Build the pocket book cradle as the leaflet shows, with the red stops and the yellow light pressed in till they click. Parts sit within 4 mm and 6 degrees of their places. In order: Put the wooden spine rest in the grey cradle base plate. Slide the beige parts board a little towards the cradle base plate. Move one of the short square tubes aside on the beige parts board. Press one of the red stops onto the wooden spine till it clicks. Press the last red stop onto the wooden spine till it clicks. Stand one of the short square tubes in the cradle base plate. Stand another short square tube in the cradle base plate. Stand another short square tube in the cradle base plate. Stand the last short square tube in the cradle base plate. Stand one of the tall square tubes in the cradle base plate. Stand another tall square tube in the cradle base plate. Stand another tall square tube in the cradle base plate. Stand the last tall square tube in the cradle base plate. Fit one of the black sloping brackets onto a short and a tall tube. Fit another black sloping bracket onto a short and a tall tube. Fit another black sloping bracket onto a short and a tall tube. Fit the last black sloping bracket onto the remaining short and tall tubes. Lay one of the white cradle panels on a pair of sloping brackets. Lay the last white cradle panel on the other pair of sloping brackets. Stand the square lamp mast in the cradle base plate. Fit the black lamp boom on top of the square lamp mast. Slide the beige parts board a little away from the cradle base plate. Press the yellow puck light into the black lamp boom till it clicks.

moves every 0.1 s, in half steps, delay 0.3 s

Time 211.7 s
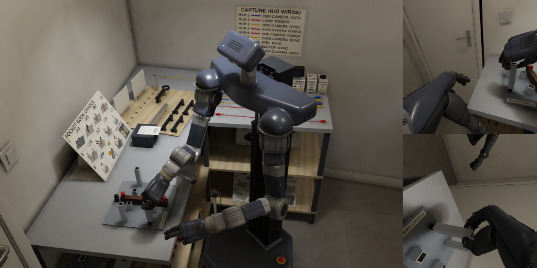C536 R430779516434574513482501402015t516531624i524561625m506561625r490543556l478542551e472785597 L466784482455580539586528543096t515512623i523394624m506394625r490460566l479461560e559792518

hold
R501502504i498491498m499492496
R500506502
R500508502
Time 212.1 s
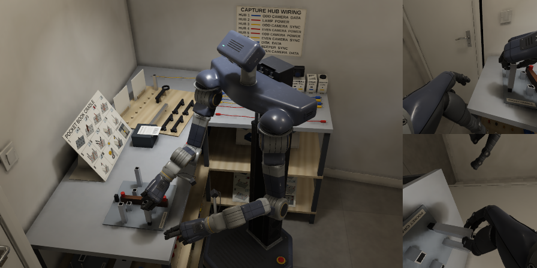C536 R430780516432572512482500402015t516531624i524561625m506561625r490543556l478542551e472786598 L466784482455580539586528543096t515512623i523394624m506394625r490460566l479461560e559792518

R502508502
R503510504
R501514504
R500498502500500500500
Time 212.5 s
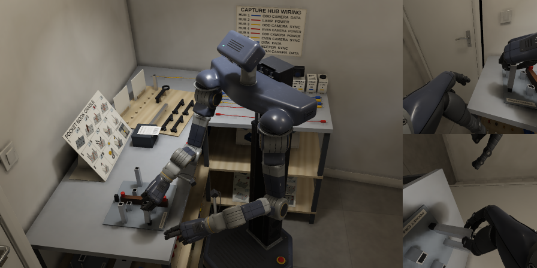C536 R430781516432572512482500402015t515531624i524561626m506561625r490543556l478542551e473786599 L466784482455580539586528543096t515512623i523394624m506394625r490460566l479461560e559792518

R500498502502500500500
hold
hold
hold
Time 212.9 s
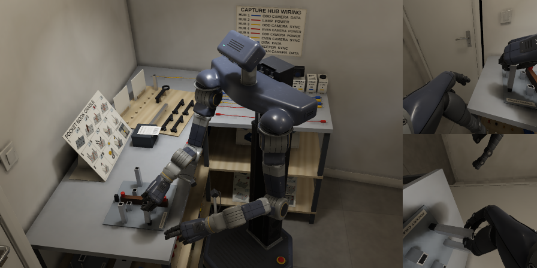C536 R430781516432572512482499402015t514531624i524561626m506561625r490543556l478542551e473786599 L466784482455580539586528543096t515512623i523394624m506394625r490460566l479461560e559792518

hold
R501496504
R501492504
R500492502
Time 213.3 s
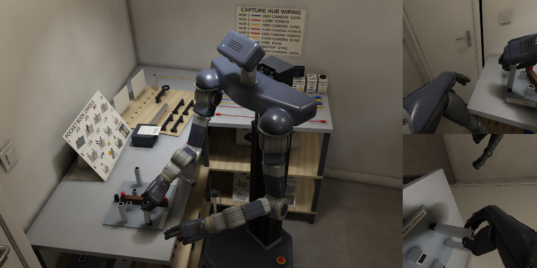C536 R430781516432572512482500402015t515531624i524561626m506561625r490543556l478542551e473786599 L466784482455580539586528543096t515512623i523394624m506394625r490460566l479461560e559792518

R500494502
hold
hold
Rt503517495m500493498
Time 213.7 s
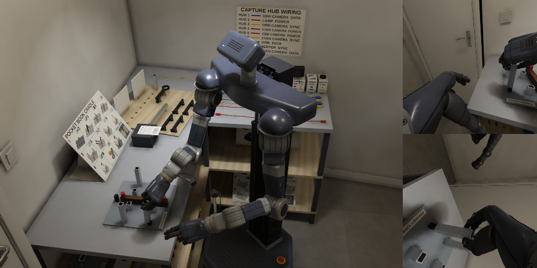C536 R430780517432572512482500402015t515531624i524561626m506561625r490543556l478542551e473786598 L466784482455580539586528543096t515512623i523394624m506394625r490460566l479461560e559792518

R500498502500500498500
R500498502501500496500
hold
R502498502502498498500
R502498502501498496500
